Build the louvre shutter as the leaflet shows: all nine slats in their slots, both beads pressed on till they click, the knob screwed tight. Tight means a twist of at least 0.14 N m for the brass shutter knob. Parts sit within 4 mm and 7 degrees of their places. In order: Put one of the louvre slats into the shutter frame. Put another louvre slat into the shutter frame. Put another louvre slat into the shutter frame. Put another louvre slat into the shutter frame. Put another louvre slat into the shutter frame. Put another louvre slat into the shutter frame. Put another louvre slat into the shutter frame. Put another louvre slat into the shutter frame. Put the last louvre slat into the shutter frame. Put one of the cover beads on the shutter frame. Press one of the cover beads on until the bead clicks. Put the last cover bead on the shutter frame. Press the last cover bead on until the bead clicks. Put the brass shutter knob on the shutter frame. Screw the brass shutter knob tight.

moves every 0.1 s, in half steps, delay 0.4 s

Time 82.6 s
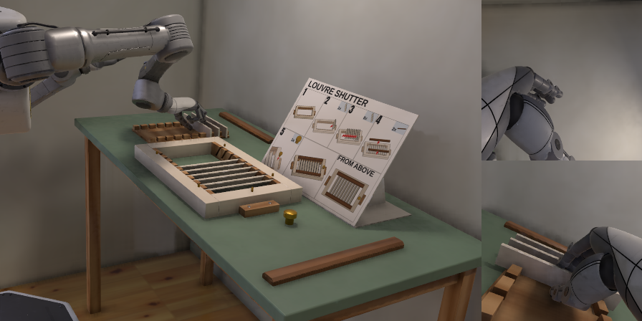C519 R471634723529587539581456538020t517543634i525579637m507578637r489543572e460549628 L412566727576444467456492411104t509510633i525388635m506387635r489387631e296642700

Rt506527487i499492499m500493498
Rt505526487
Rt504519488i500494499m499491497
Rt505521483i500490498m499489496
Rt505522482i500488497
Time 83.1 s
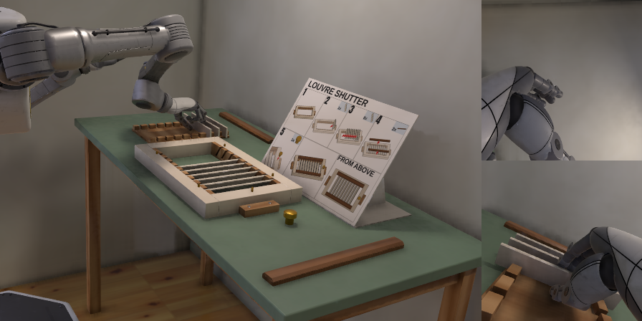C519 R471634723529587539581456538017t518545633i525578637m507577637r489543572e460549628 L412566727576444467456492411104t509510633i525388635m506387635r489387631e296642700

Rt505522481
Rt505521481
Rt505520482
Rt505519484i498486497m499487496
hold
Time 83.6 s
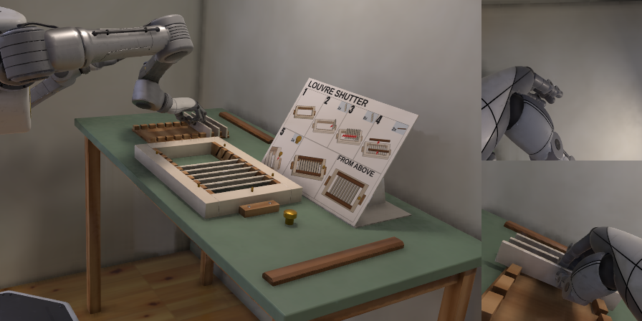C519 R471634723529587539581456538000t522563624i526577637m507576637r489543572e460549628 L412566727576444467456492411104t509510633i525388635m506387635r489387631e296642700

hold
hold
hold
R499496496
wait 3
R500470498
R499442494500504500500
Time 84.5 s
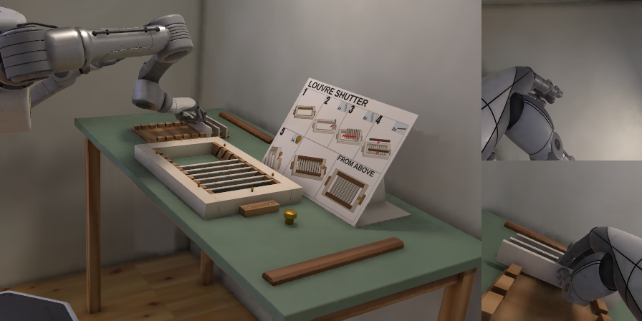C519 R471634723529587539581456538000t522566622i526578636m506577637r489543572e460549628 L412566727576444467456492411104t509510633i525388635m506387635r489387631e296642700

R502426479498514502500
R506430460497524507500
R511446445496532511500
R513464432495536513500
R513480426495536513500
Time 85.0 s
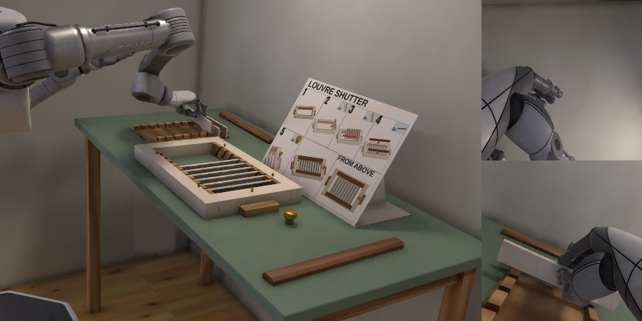C519 R471627722530587539582456536000t522566622i526578636m506577637r489543572e460544627 L412566727576444467455492411104t509510633i525388635m506387635r489387631e296642700

R515488423497536513500
R514494421497538513500
R516496421497538513500
R514498421499536515500
R514500420499536515500
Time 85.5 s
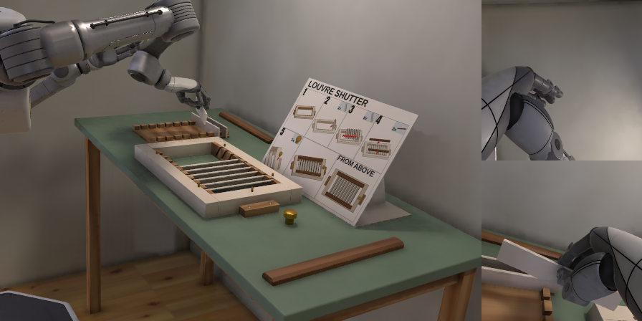C519 R474616706530591527593466511000t522566622i526578636m506576637r489543572e463535621 L412566727576444467455492411104t509510633i525388635m506387635r489387631e296642700

R516500419499538515500
R516500421501538514500
R516500421502538512500
R516500419502538512500
R516502417503536514500
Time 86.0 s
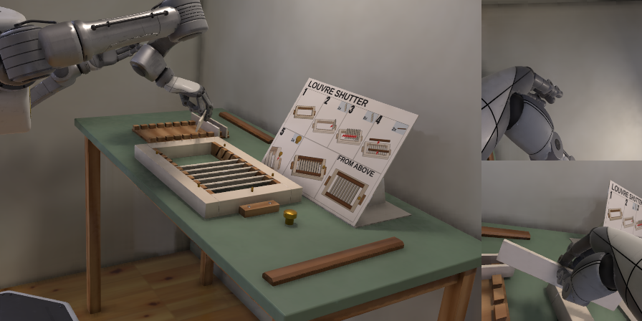C519 R478616685526595517595477480000t522566622i526578636m506576637r489543572e469533613 L412566727576444467455492411104t509510633i525388635m506387635r489387631e296642700

R516502417505536513500
R516500419505538513500
R516500419504538511500e521498443
R516500419506536511500e515486444
R514502418508536511500e516492438
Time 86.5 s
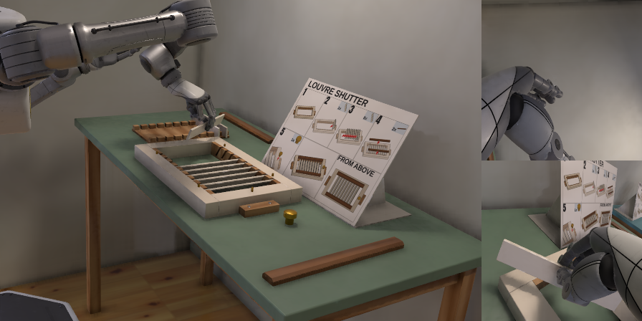C519 R482616665520597513586489450000t522566622i526578636m506576637r489543572e476534600 L412566727576444467455492411104t509510633i525388635m506387635r489387631e296642700

R514506418508538511500e517504433
R512512420508536511500
R507524435508532509500
R499532455506528507500
R498524478503516504500
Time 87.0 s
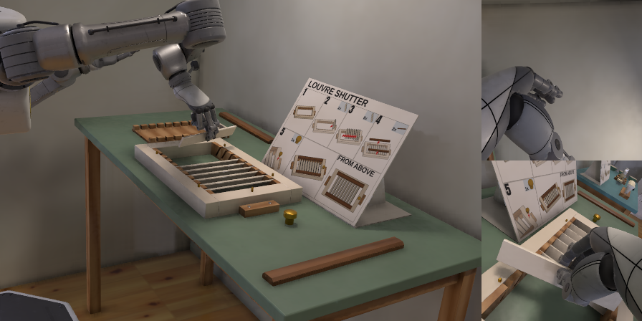C519 R485616644515598514565501424000t522566622i526578636m506576637r489543572e482533584 L412566727576444467455492411104t509510633i525388635m506387635r489387631e295641700

hold
hold
hold
R496508501504504497500
R493516506505506495500
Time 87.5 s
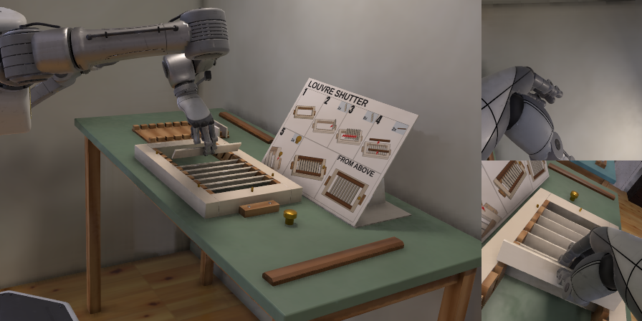C519 R487622633513598517546509412000t522566622i526578636m506576637r489543572e485537572 L412566727576444467456492411104t509510633i525388635m506387635r489387631e296642700

R491516506505504495500
R491510504
R492510502498498502500
R495512505497494507500
R495520513497494507500
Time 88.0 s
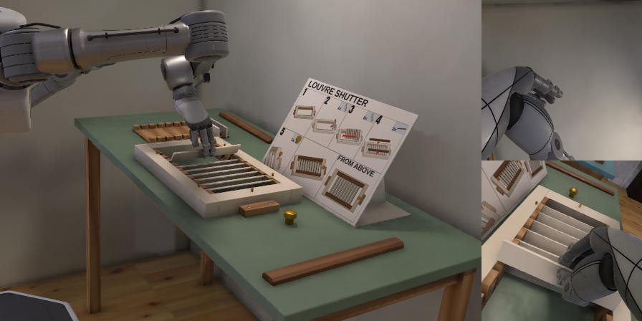C519 R486624634515597518544510411000t522566622i526578636m506576637r489543572e485539573 L412566727576444467456492411104t509510633i525388635m506387635r489387631e296642700

R491526518
R487530517
R489526515500500500500
R491516508
hold
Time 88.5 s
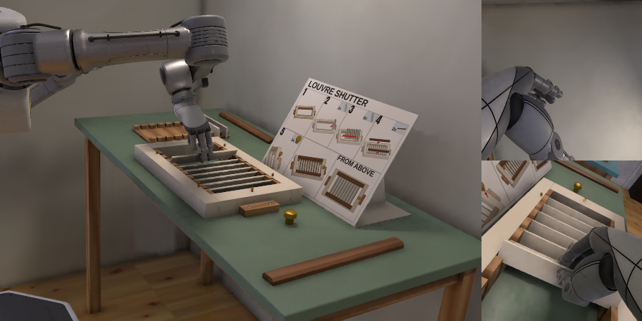C519 R484629636512598517547510412000t522566622i526578636m506576637r489543572e485541576 L412566727576444467456492411104t509510633i525388635m506387635r489387631e296642700

R500498498
hold
Rt499495503i500499500m500499500
Rt495476511i500499500
Rt494473512m500499500
Rt495473510i500499500
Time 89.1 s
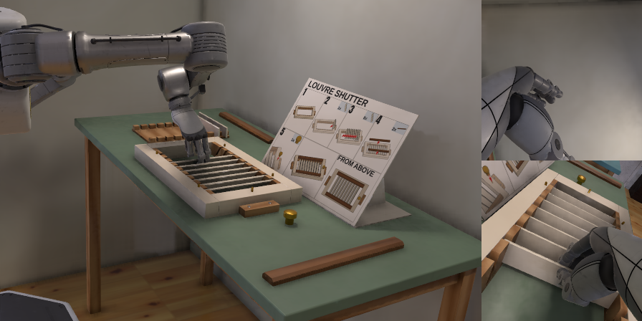C519 R482633639512598517546510412000t522566622i526578636m506576637r489543572e485545581 L412566727576444467456492411104t509510633i525388635m506387635r489387631e296642700

Rt500498501m500499500
Rt502510497
Rt503513496
Rt502510496m500499499
hold
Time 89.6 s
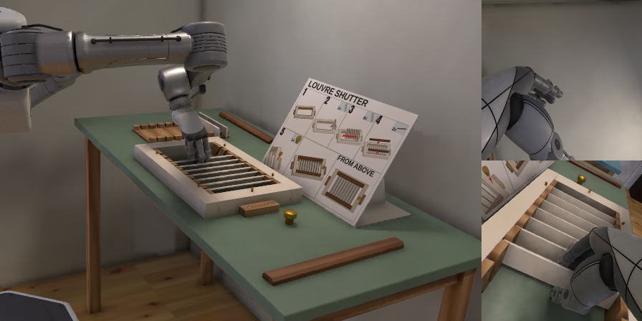C519 R483633639512598517546510412024t516538634i526579637m506577637r489543572e485545580 L412566727576444467456492411104t509510633i525388635m506387635r489387631e296642700

Rt501504498
Rm500499500
hold
hold
R507474484
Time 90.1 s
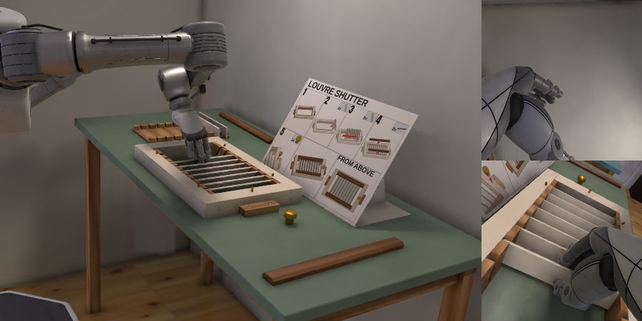C519 R483633639512598517546510412009t519553629i526579637m506577637r489543572e485545580 L412566727576444467456492411104t509510633i525388635m506387635r489387631e296642700

R515450474500498500500
R519432482498490498500
R517432505493482495500t500499501
R510450539490472492500t499494504
R500472567490466492500t498491505
R494488579490464490500t498491504
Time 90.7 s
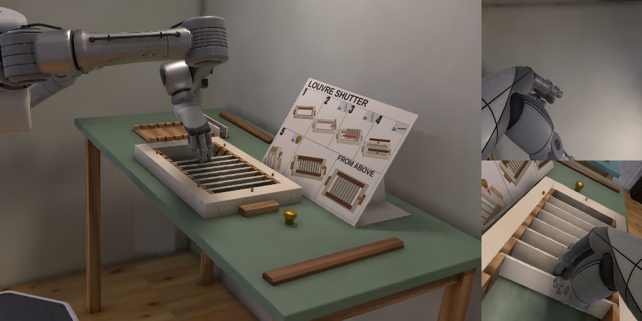C519 R485627636511598518548510413007t520554629i526578637m506577637r489543572e485542577 L412566727576444467455492411104t509510633i525388635m506387635r489387631e296642700

R492494579492464489500t499494502
R489498578494464489500
R488498578493464487500
R488498580495462487500
R488500580495462487500
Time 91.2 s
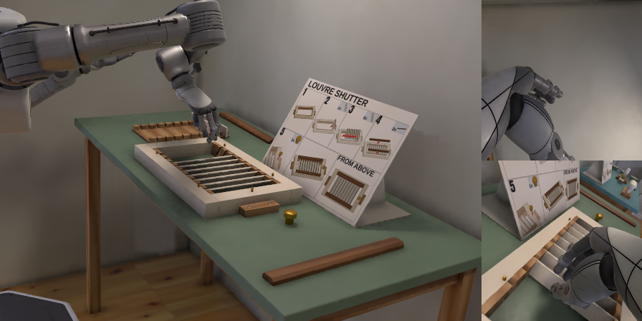C519 R486618650514598512570499429016t518545634i526578637m506576637r489543572e482534585 L412566727576444467456492411104t509510633i525388635m506387635r489387631e296642700

R489500578497464486500
R489500578497464486500
R489498576499462486500
R489498576499462486500
R489500576501462487500
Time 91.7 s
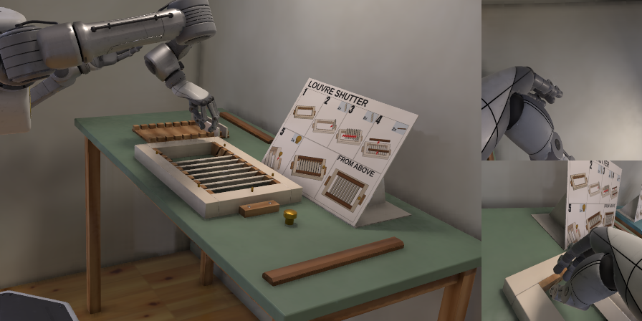C519 R483618671520597512589487456018t517543634i526578637m506576637r489543572e475533603 L412566727576444467456492411104t509510633i525388635m506387635r489387631e296642700

R489500578501464487500
R489500578503464485500
R489500578503462485500
R489500576503462487500
R489502576505462487500
